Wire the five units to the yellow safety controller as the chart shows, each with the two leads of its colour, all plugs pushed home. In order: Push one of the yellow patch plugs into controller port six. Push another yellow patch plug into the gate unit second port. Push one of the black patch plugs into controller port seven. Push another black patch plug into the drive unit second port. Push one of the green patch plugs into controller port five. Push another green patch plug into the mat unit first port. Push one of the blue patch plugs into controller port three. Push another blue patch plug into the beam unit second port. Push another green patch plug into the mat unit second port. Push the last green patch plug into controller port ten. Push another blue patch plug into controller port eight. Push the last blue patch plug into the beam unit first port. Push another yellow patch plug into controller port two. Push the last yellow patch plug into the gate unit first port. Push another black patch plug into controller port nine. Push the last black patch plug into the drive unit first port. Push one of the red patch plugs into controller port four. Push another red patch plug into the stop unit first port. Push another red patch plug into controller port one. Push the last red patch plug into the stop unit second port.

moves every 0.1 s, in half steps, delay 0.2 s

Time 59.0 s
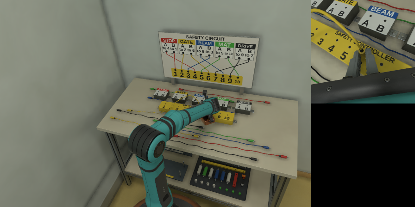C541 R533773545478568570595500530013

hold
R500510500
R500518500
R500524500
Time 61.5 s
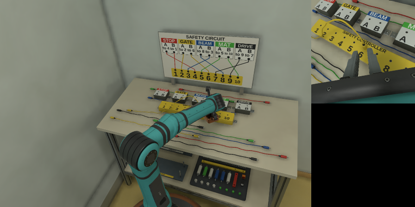C541 R536757535478568570595500530020

R441464515477438487500
R429480520473422482500
R421492522471412478500
R415496523472408474500
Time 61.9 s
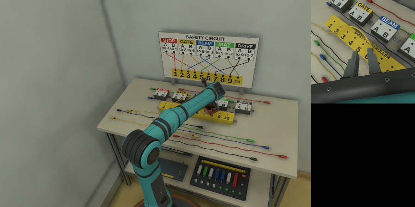C541 R530748537467575557586499551020

R412500523475406471500
R413500523479406468500
R413498523484406464500
R415498523487406464500
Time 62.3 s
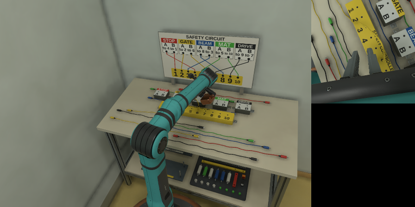C541 R517748540459587527553499585020

R414498522494406462500
R415498523497406462500
R414498522504406461500
R414496523506406462500
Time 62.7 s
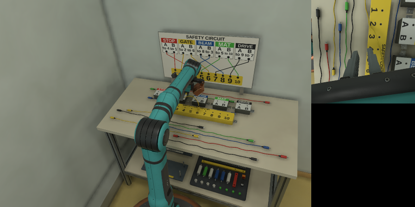C541 R504748544470595502505499600020

R414498522513408463500
R415498522518408465500
R415498521522408468500
R415496521526408471500
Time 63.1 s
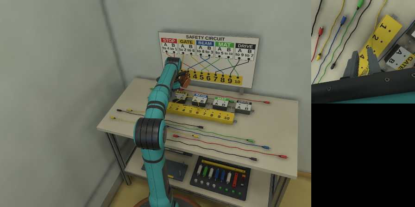C541 R493748547489599495462500592020

R416498522529408474500
R417496523533408477500
R415498523537406483500
R415498522539406487500
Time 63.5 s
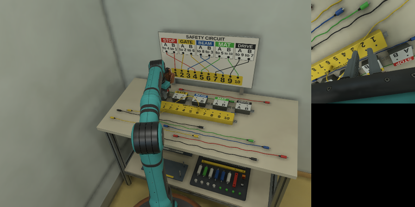C541 R480748551506600506422500563020

R415498522539406493500
R417498522541408498500
R416496521541408503500
R417498522540408508500
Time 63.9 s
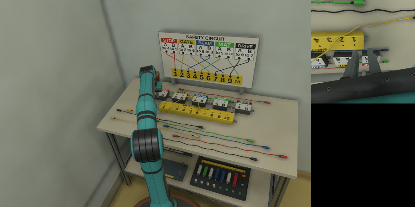C541 R465748556504595531401501511020

R418498522539408513500
R418502522537408518500
R421514522537410523500
R423530523534410525500
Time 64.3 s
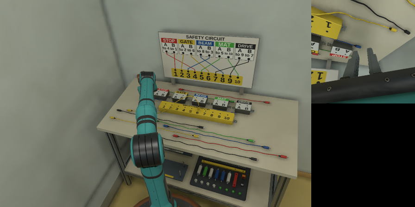C541 R452748559482587546407500463020

R429554521529412528500
R439574520524416530500
R456590515519428529500
R473596511514444525500
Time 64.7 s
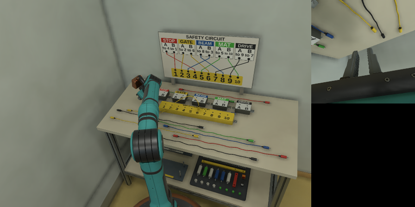C541 R440754562450576543435500424020

R488590503509464518500
R496580500
R499558498
R501538497
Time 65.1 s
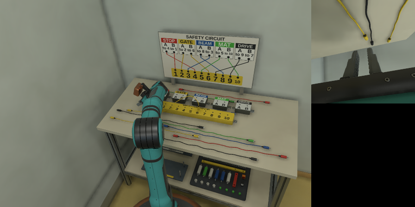C541 R435769564431566530460500408020

R501518497
hold
hold
hold
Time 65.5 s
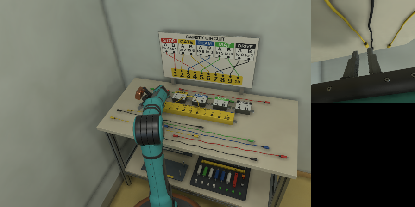C541 R435775564429565529462500407020

hold
R496496500500498500500
R486496503500496500500
R467498509500492500500
R447502517501490502500
R431516522501488502500
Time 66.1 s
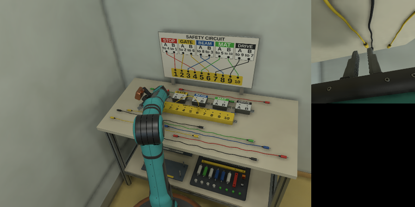C541 R434775564429565528463500407020

R422530525
R425542522500494500500
R432544519
R450536515
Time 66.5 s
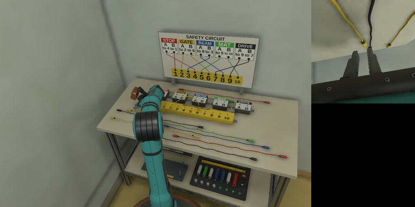C541 R427776567428564525467500406020

R468524511
R484514509
R495504510
R501500508
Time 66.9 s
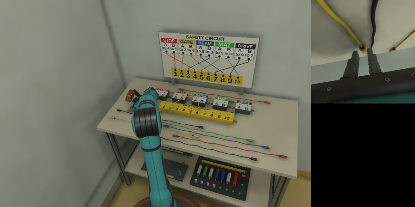C541 R416784571428565524469500405020

R502500508
R503502503
R503504501
hold
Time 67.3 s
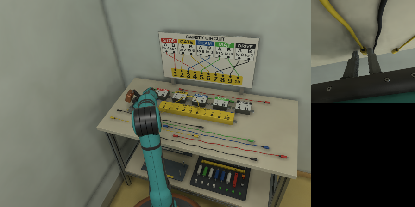C541 R416785572427565524469500405020

hold
hold
hold
hold
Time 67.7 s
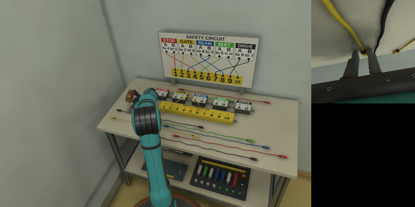C541 R416786573427565524469500405020

hold
R501496497
hold
hold
R501496497
R501496497500500500480
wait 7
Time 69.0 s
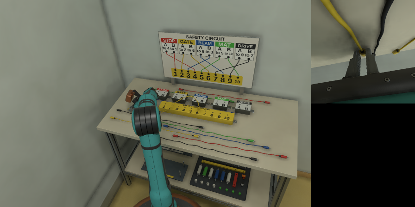C541 R416785572427565524469500405013

R501496497
R505492496
R513482494
R526470489
R537454486
R547442483
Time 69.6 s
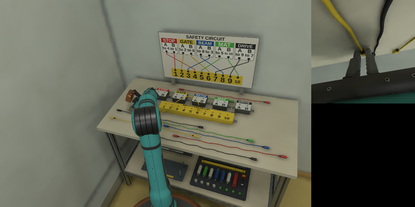C541 R416785572427565524469500405013

R545430483
R535420486
R524412490
R515402495
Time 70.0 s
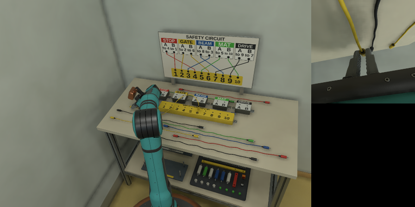C541 R422777570427565524469500405013

R516396499499498496500
R528396501496498489500
R555402507492494475500
R591414515488492457500
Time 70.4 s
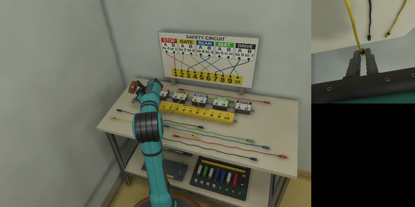C541 R426764569428565523469500405013

R627436523483490440500
R654460527480488427500
R669478531479488419500
R676488532479488414500
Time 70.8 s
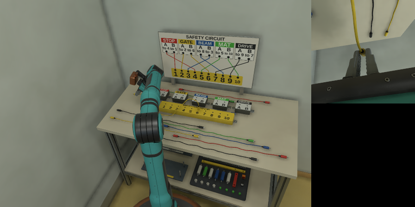C541 R437750571439578517473500404013

R681494532480486412500
R682496532482486412500
R680496532485486411500
R679498531487486411500
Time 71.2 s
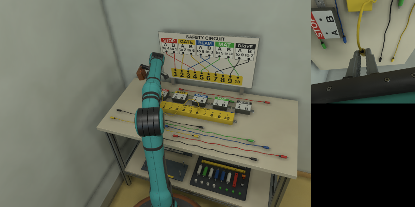C541 R462748576476597505479500402013

R674504531489486411500
R666518529488486411500
R641536525491486418500
R609558519494488428500
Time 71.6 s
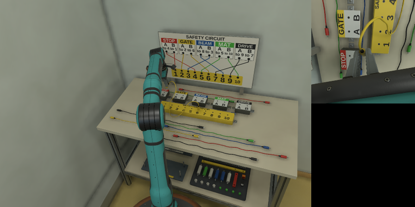C541 R489748581521598497487500401013

R569568511497490446500
R539572505497492464500
R516562501
R506546500
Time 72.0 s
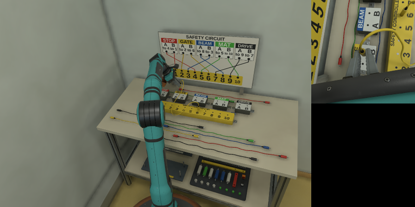C541 R509755585557582496492500400013

R502526498
hold
hold
hold
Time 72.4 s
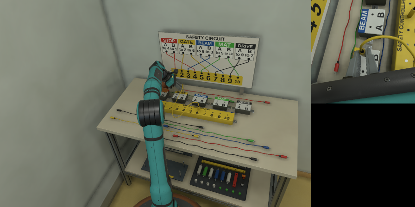C541 R511763586564577496495500400013

hold
R502510498
R504522498
R504532498
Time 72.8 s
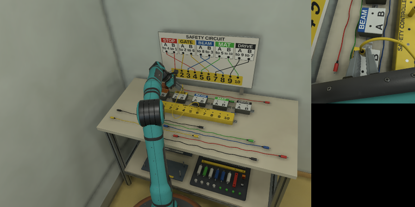C541 R511764586564577496495500400013

R504532498
R502528498
R500522498502500500500
R500516498
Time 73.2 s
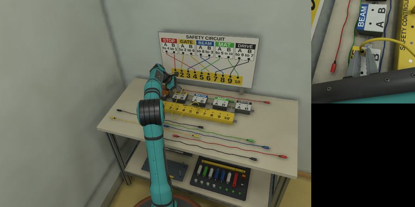C541 R511768586564577496495499400013

R500512498
hold
R502506498500500500500
hold
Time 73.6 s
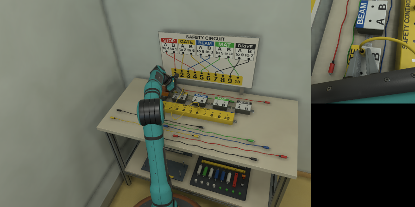C541 R511771586564577497495500400013

hold
R502510498
R502516498
R502522498
R502524498
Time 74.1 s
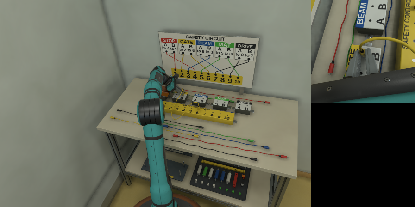C541 R511772586565576497495500400013

hold
hold
hold
R502504498
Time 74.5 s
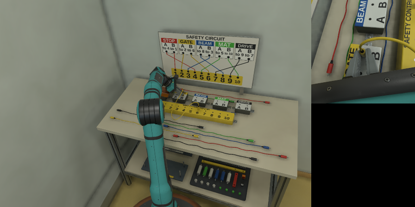C541 R511773586565576497495500400013

R502498498500500504510
R502496498500500504507
R502490496
R498484496
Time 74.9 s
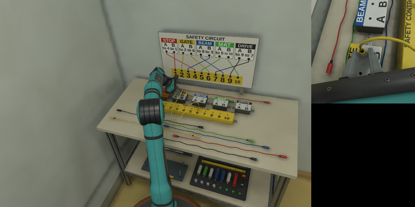C541 R511774586565576496495500400022

R494484496
R482474499
R470460500
R458442500
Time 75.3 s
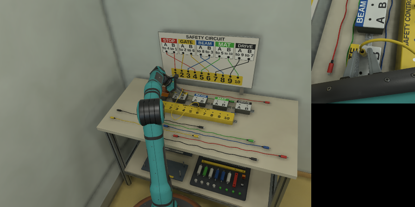C541 R510772586564576497495500400019

R456428500
R460416500
R468410498
R472410495500502506500
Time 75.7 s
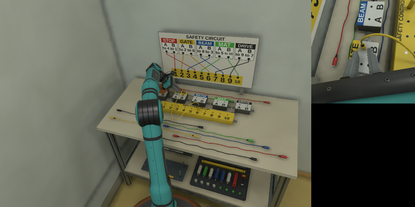C541 R504764586564576497495500400019

R466418492501502512500
R437438485502506528500
R403458480503508544500
R366478474506512560500
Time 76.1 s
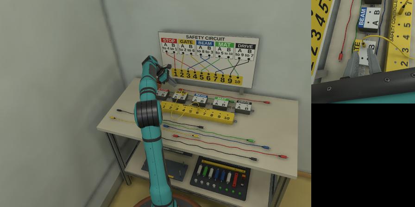C541 R499751586562579496494500400019

R341488470507514570500
R328494465509514577500
R321494463511514581500
R320496463513514581500
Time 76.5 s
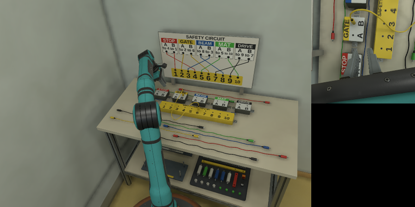C541 R479748582536593496488500401019

R317496464514516583500
R318498463516516583500
R318502465517516582500
R321514464519516582500
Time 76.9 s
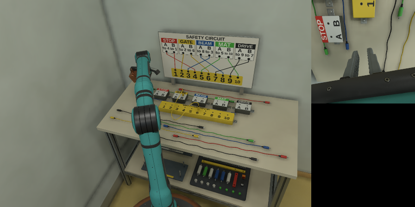C541 R452748577495600501481500402019

R324532464521516581500
R339558468522516579500
R364578473522516575500
R405594480520514561500
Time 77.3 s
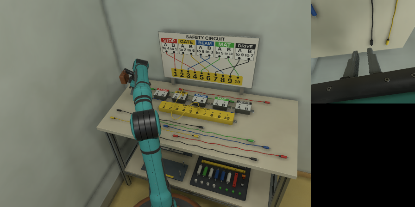C541 R427750573460591511474500403019

R441600487517512547500
R472594490512508530500
R490582495
R499560496503502508500
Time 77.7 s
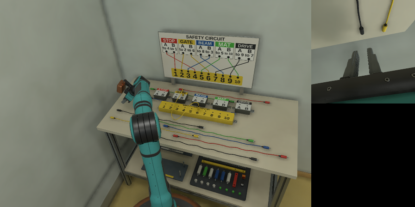C541 R409763569433570523467500406019

R501538497
R501518497
hold
hold
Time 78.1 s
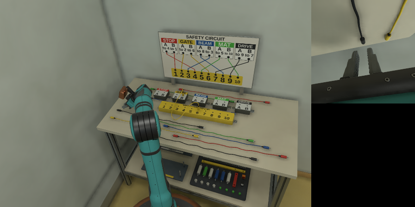C541 R408774569428565526465500406019

hold
R499500498500502500500
R496502500
R484510502500506500500
R472520506500508500500
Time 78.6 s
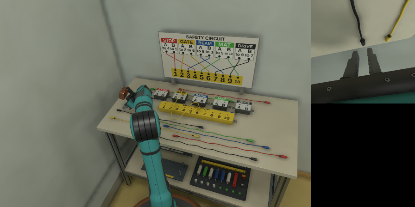C541 R408775569428565527465500406019

R459532511500508500500
R453540517
R453540517
R457536516
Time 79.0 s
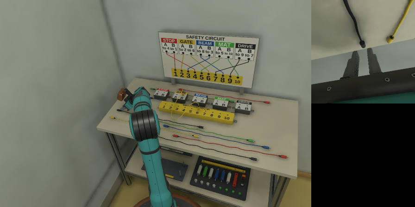C541 R403779570429565529462500408019

R470526511
R481516506
hold
hold
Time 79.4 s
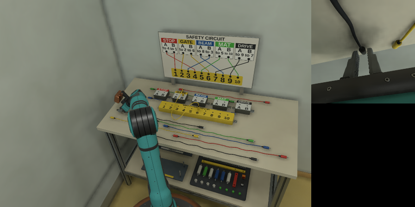C541 R397784573430565529461500408019

hold
hold
R502496499500502500480
hold
hold
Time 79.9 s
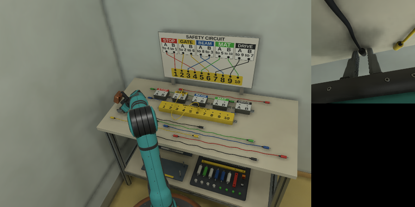C541 R396785573430565529461500408019

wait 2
R503494497
R508488494
R519476489
R532462484
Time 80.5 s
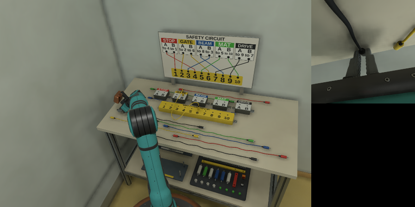C541 R396785573430565530460500408012

R541442480
R545422478
R540398481
R529374485
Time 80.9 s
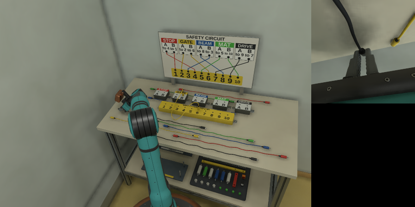C541 R400781572430565530460500408012

R518350490
R513332494502502499500
R523326492498512496500
R539332490495524489500
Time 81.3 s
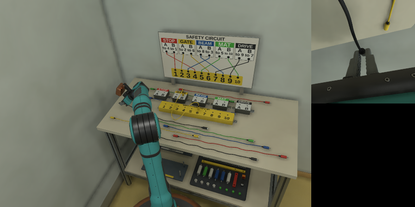C541 R405764569430565530460500408012

R569358482490544483500
R598390477483564475500
R620430473477578471500
R634460470473588470500
